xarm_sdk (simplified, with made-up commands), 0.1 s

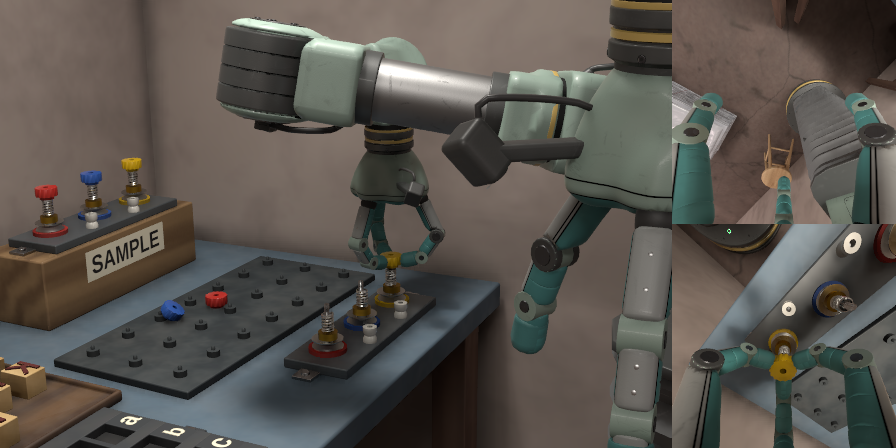R 64 -593 60, -1 -1 -100, 64 -76 0, 21, tips 0 -19 131, 16 9 131, -16 8 131. L 444 86 258, 0 0 -100, 0 -100 0, 142, tips 0 82 147, 71 -41 147, -71 -41 147. Base. Camera 826 362 468, -56 -78 -28, -81 59 -2
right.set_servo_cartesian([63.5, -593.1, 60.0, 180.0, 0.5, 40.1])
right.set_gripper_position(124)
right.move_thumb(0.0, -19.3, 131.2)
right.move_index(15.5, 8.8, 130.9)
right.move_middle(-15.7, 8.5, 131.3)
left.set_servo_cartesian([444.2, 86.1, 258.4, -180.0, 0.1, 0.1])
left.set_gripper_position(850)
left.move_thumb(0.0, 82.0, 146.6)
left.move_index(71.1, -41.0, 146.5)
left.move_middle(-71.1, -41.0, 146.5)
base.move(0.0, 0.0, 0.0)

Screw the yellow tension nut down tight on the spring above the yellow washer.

right.set_servo_cartesian([63.1, -591.3, 60.9, 180.1, 0.3, 4.6])
right.set_gripper_position(37)
right.move_thumb(0.0, -6.0, 122.7)
right.move_index(-1.4, -1.5, 117.6)
right.move_middle(2.2, -2.5, 117.6)
left.set_servo_cartesian([444.3, 86.4, 258.4, -180.1, 0.1, 0.1])
base.move(0.1, 0.1, 0.0)
